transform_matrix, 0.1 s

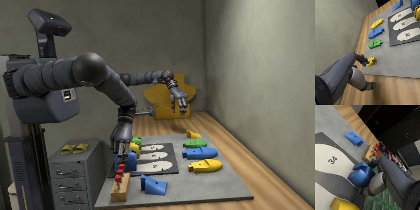R 400 -197 60, -17 -1 -98, 7 -100 0, 69, tips 15 5 125, 24 88 126, 7 88 125, -10 40 65, -22 39 57. L 613 250 137, 0 0 -100, -58 82 0, 62, tips 15 -8 125, 23 -85 125, 6 -85 125, -10 -40 66, -22 -39 60. Camera 608 -1006 402, -8 98 -17, 100 7 -6
right matrix: 0.982 0.067 -0.175 0.400 0.066 -0.998 -0.015 -0.197 -0.175 0.003 -0.984 0.060; gripper: 0.069; thumb: 0.015 0.005 0.125; index: 0.024 0.088 0.126; middle: 0.007 0.088 0.125; ring: -0.010 0.040 0.065; little: -0.022 0.039 0.057
left matrix: -0.817 -0.577 -0.003 0.613 -0.577 0.817 -0.002 0.250 0.004 0.000 -1.000 0.137; gripper: 0.062; thumb: 0.015 -0.008 0.125; index: 0.023 -0.085 0.125; middle: 0.006 -0.085 0.125; ring: -0.010 -0.040 0.066; little: -0.022 -0.039 0.060

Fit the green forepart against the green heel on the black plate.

right matrix: 0.982 0.067 -0.175 0.400 0.066 -0.998 -0.015 -0.197 -0.175 0.003 -0.984 0.071; gripper: 0.068; little: -0.022 0.039 0.059
left matrix: -0.822 -0.570 -0.003 0.613 -0.570 0.822 -0.002 0.247 0.004 0.000 -1.000 0.145; gripper: 0.061; little: -0.021 -0.039 0.060
